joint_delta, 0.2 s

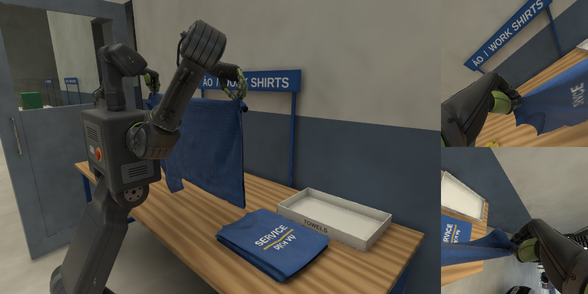R joints 168 38 -120 119 102 -115 72, 318 -282 541, -14 -53 -84, 87 -47 15, 1, tips 13 43 123, 20 58 126, 4 58 126, -13 49 121, -28 52 109. L joints 123 71 -54 122 98 -111 52, 317 300 543, 18 -1 -98, -98 -1 -18, 0, tips 15 -37 126, 21 -51 126, 5 -51 127, -12 -47 122, -28 -49 109. Torso joints 474. Base. Camera -290 -934 619, 61 75 -26, 77 -64 -3

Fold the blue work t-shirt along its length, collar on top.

R492481498506485498455499t506532483i500478490m501488494r500500500l500500500 L497500499498496502497501t505458477i497523489m500514493r500500500l500499500 B500500500
